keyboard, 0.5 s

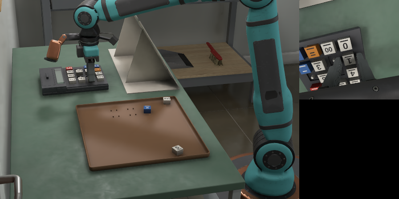R -193 744 1597, 0 100 0, 25 0 -97, 32. Base. Camera 791, 1 46 89, 100 -2 0

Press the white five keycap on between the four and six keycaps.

> d5 r24 s6 x1
